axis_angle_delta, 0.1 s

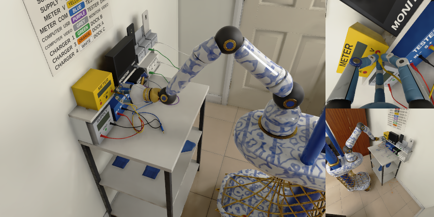R 756 140 1006, 98 -1 -21, -21 -1 -98, 6, tips 0 -11 147, 10 6 147, -9 5 147. Base. Camera 180 912 1749, 31 -67 -67, -92 -38 -4

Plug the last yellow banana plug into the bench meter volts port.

position: 0.3 0.0 0.0; rotation: 0.27 0.80 0.53 0.1; gripper: 0.0; thumb: 0.0 1.2 -0.6; index: -1.4 -1.0 -0.9; middle: 1.4 -0.7 -0.9
